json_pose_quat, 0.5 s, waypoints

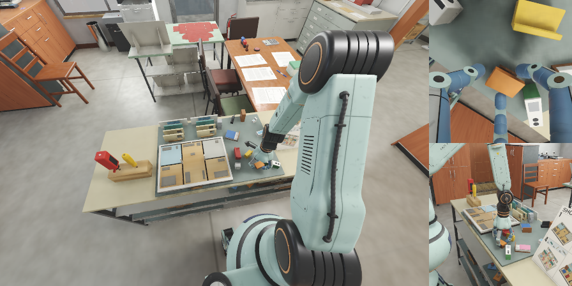R 347 -92 46, -6 2 -100, 26 -96 -4, 47, tips 0 -32 147, 27 16 147, -27 16 147. Base. Camera 39 198 774, 55 -9 -83, -17 -99 0
{"arm": {"position": [0.347, -0.092, 0.046], "rotation": [0.015, -0.990, -0.134, 0.029], "gripper": 0.047, "thumb": [0.000, -0.032, 0.147], "index": [0.027, 0.016, 0.147], "middle": [-0.027, 0.016, 0.147]}, "base": [0.000, 0.000, 0.000]}

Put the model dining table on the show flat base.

{"arm": {"position": [0.346, -0.092, 0.046], "gripper": 0.026, "thumb": [0.000, -0.020, 0.147], "index": [0.017, 0.010, 0.147], "middle": [-0.017, 0.010, 0.147]}}
